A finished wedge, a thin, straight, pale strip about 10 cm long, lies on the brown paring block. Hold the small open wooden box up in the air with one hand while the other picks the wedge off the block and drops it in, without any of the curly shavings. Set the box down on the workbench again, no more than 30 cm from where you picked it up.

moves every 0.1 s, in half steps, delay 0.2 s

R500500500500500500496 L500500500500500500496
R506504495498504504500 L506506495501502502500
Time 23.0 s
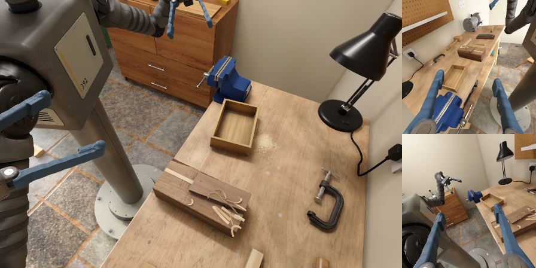C554 R448575309552528581578523442124e401638249 L493595424514548413405532503124e447634507

R517512486496510508489 L517514486502502503490
R534520476494518515500 L532524475505504506500
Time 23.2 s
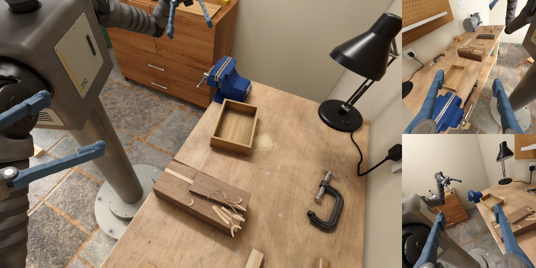C554 R448575309552528581578523442124e401638249 L493595424514548413405532503124e447634507

R549526465490526520490 L543532464508506507491
R560530456487532525500 L554542455510510510500
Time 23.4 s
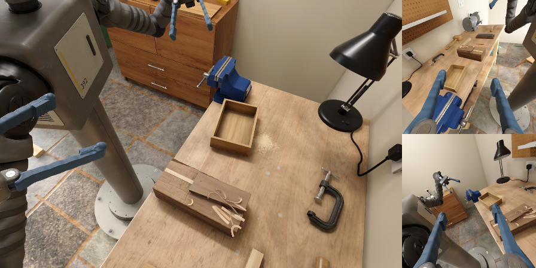C554 R450576308554531578575524439113e400637248 L494597422513549414405531504114e448634507

R566530454485534527492 L560546450510510510492
R570530456485536527500 L563548448509510511500e557488463
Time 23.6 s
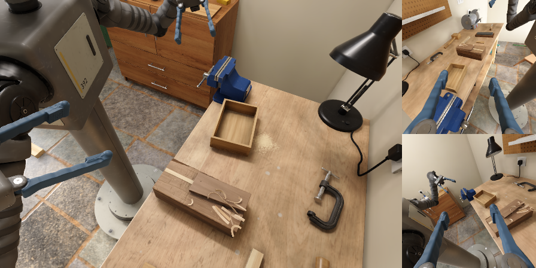C554 R454578304558537573568527432106e398635247 L498600419509551415404529507106e451633506

R575528462487536525493 L563550448509510511492e558490457
R579530469487536525500 L563550448511510511500e558488455
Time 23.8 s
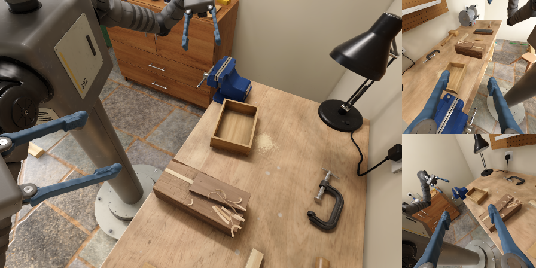C554 R460581300561545565559529424098e395631244 L504604415504554416404525511099e456631504

R584532480487536525493 L563550448511510511493
R588536492485536527500 L563548448511508511500
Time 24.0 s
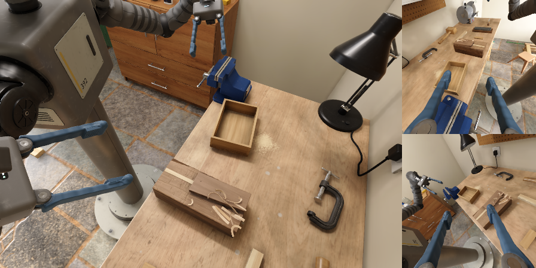C554 R467583297563553556548530418091e394625241 L510608410499557418403521515091e461630500

R592538504485536527492 L565550450511508511492
R592544517485536527500 L565550450510508510500
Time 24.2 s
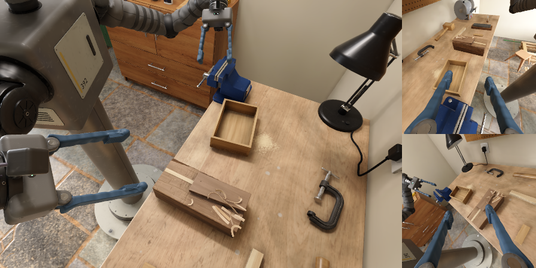C554 R474586296564561547536530412084e394617237 L515613406494559420403516519084e466628496

R588552528487536525493 L565550450510510510492
R579562540487536525500 L563548448510510510500
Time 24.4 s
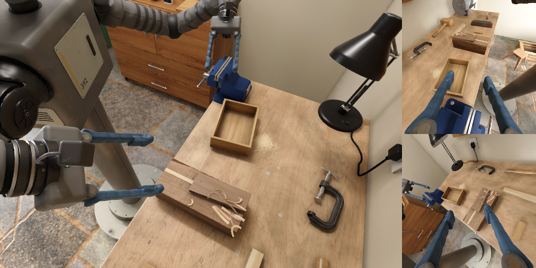C554 R483590296563568537524529407077e396607233 L521617401489562422403512523076e471626492

R570572547487536525492 L565548450510510510492
R553582555488536524500e584288536 L563548448510510510500e552468424
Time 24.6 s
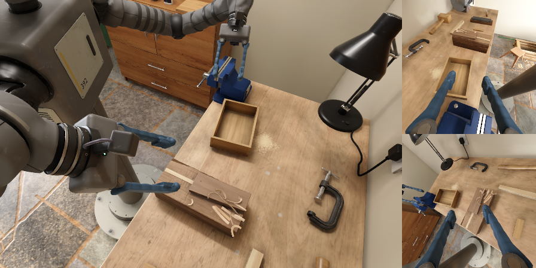C554 R490595299560575527511526404070e399591230 L527622397484564424404508526069e476624487

R535592559488536524493e607318556 L565548450511508511492
R513596556488534524500e621358568 L563548448511508511500
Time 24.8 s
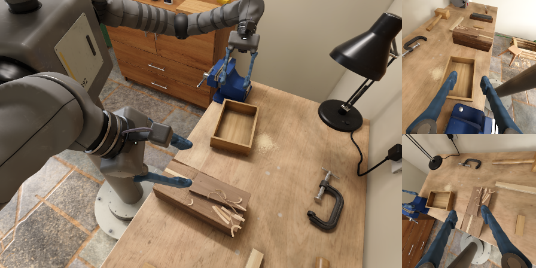C554 R496601303556581517498521402062e403571231 L533626392479565427405503530061e482621481

R494598551490534526492 L563548448511508511494
R476596541490532526500 L563546451510508510500
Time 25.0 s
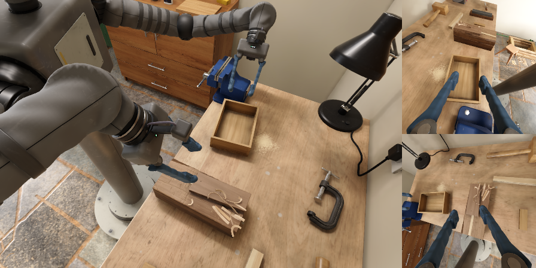C554 R499609308551586507486517402055e412554235 L538630387474567430406498533053e486617474

R463592531490532526497 L559544452511508507497
R462576519490528523500 L549536462509506505500
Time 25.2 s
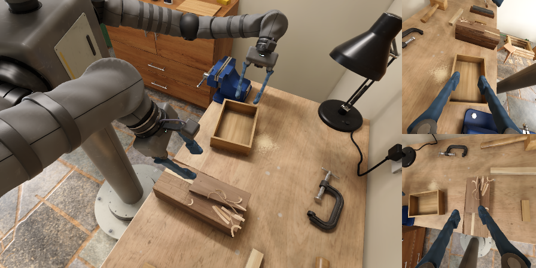C554 R498618312544590499474512404048e423543242 L544635383469568433407494536048e491613466

R467556513492522519500 L535526470506506505500
R479534506494514512500 L524516482
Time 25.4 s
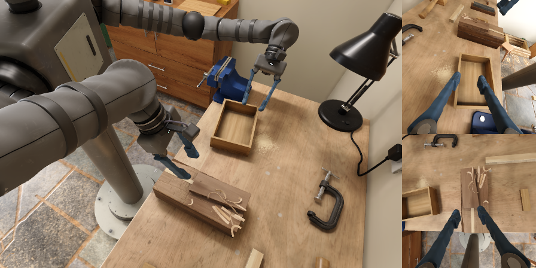C554 R495626315537593492464506407045e433537249 L549639379466569436408490538045e495607456

hold
R496506501
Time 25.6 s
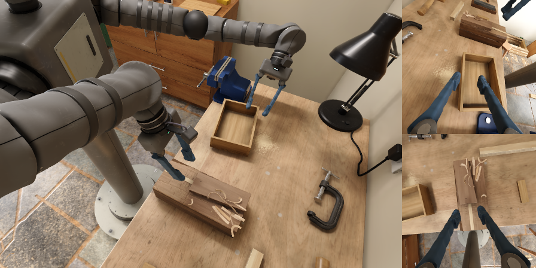C554 R492631316531594487458501409045e440535254 L552641377463569438409487540045e497602447

hold
hold
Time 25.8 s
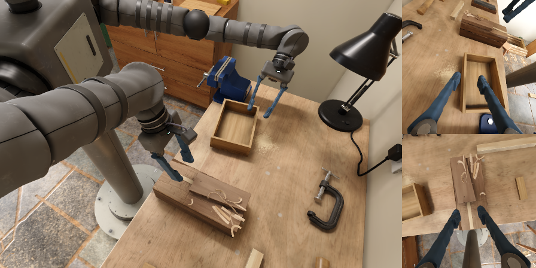C554 R492632316530594485457500410045e443534256 L553641376463569438409487540045e498599443

R500500500500500500464 L502504499
L499522493
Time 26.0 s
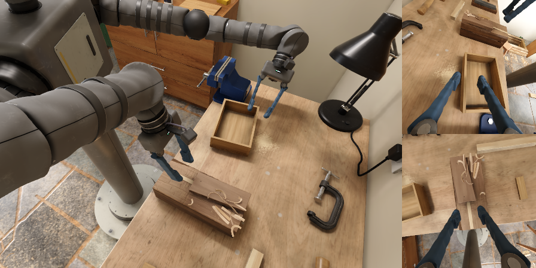C554 R491632316529594485456500410045e443534256 L553641376463569438409487540045e498599443

L499546483500502500500
L496566475
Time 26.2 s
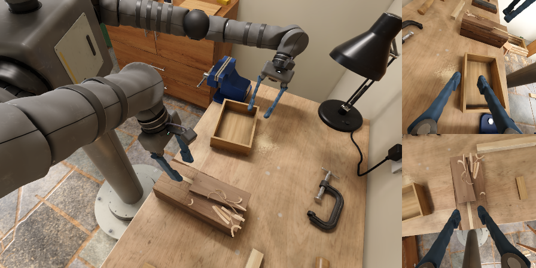C554 R491632316529594485456500410045e443534256 L553642376463569438409487540045e498599443

L495576474
L493572478
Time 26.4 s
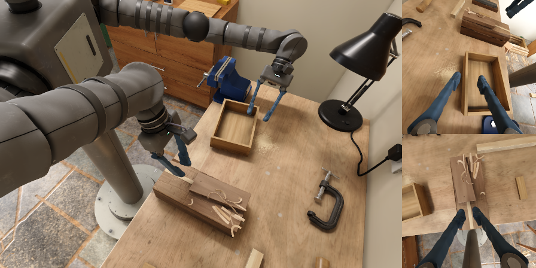C554 R491632316529594485456500410009e443534256 L553646374463569438409487540045e498600441

L495560484
L497536490
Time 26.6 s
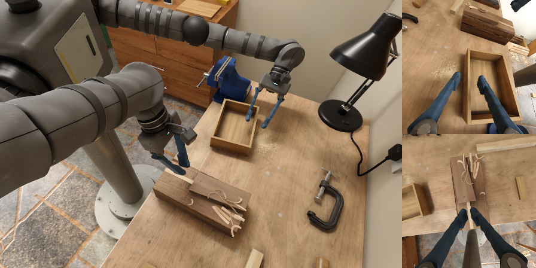C554 R491632316529594485456500410008e443534256 L552653372462569438410487541045e497601437

L499518496502500499500
hold
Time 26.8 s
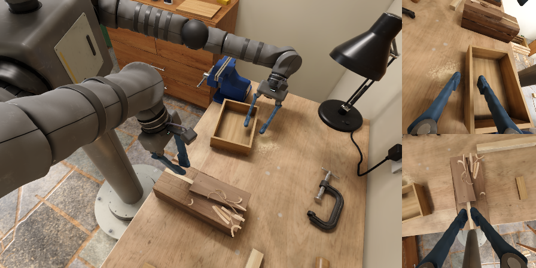C554 R492632316529594485456500410008e443534256 L552658370462569438410487541045e497603434

L502500499502500499460
L500500500500500500460
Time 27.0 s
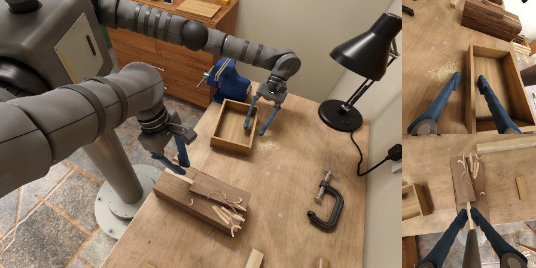C554 R492632316529594485456500410008e443534256 L552659370463569439410487541045e497604433

L500500500500500500460
L500500500500500500462
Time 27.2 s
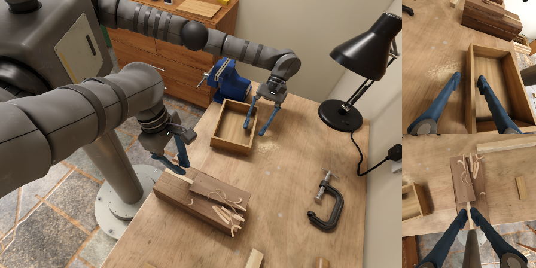C554 R491632316529594485456500410008e443534256 L552659370463570439410487541044e497604433

hold
hold
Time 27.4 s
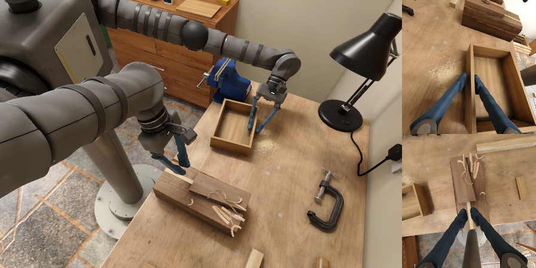C554 R491632316529594485456500410008e443534256 L552659370463570439410487541007e497604433

hold
hold
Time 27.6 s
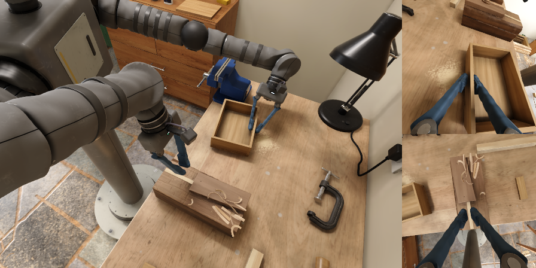C554 R491632316529594485456500410008e443534256 L552659370463570439410488541007e497604433

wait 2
R505514504501502502500 L500486500
R508526507 L500470500
R507538509502502503500 L500448500
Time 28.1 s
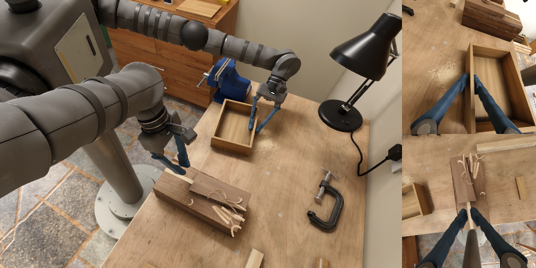C554 R492632316529594485456500410008e443534256 L552659370463570439410488541007e497604433

R505542509501502502500 L497432500
R498540507 L492410493
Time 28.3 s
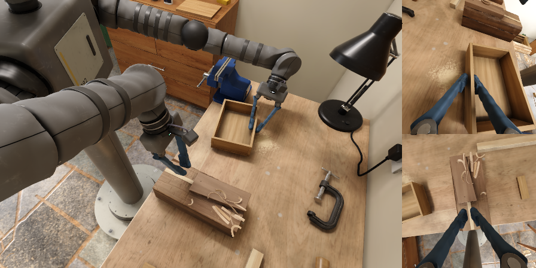C554 R492634316529595486456500410008e445535257 L552658370463570439409488541008e497604434

R492536503e521522501 L485398484e504482525
R490528500 L467408465e502498522
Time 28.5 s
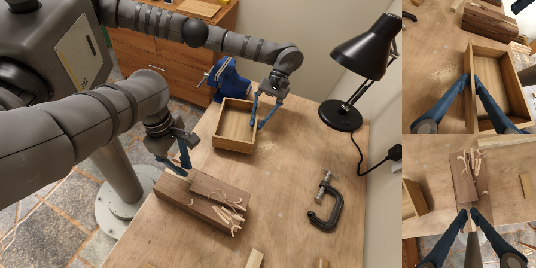C554 R493638317528595486455500411008e448536258 L552652370463570439409488541008e497603437

R490524500 L453434446
R494516499 L450462442
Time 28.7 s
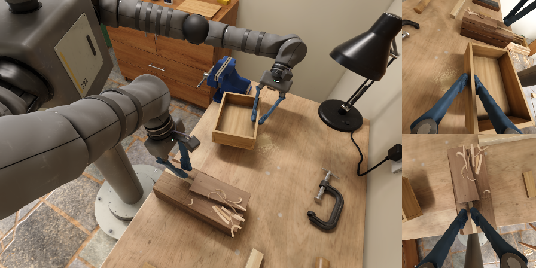C554 R492641318528595486455500411008e450538258 L551643369463570439409488541008e498601440

L459478454
L473490472
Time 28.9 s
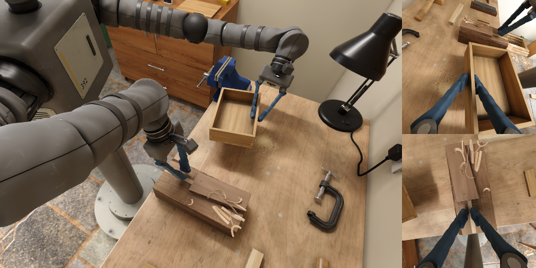C554 R491643318528595486455500411008e451540258 L548637364464571439409488540008e498602441

hold
hold
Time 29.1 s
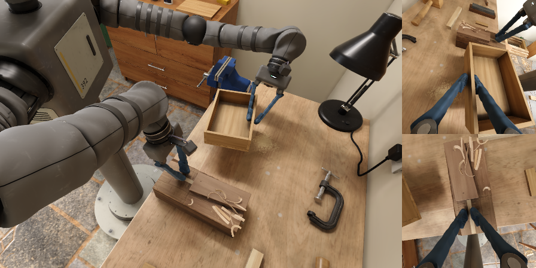C554 R491644318528595486455500411008e451540258 L544635360464570439409488541008e497604442

L500498500500500503500
hold
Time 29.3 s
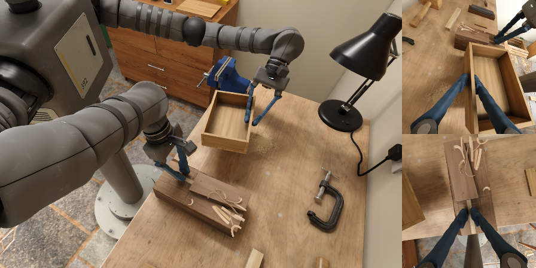C554 R491644318528595486455500411008e451540258 L542634358463570439409488541008e497605442

hold
hold
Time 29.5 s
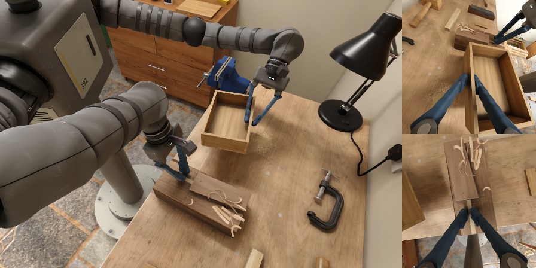C554 R491644318528595486455500411008e451540258 L542634358463570439409488541008e497605442

R501502502
R503504500
R503506500
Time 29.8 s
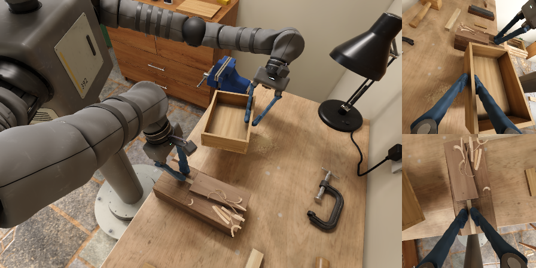C554 R491644318528595486455500411008e451540258 L542634358463570439409488541008e497605441

R501506502
R500508500
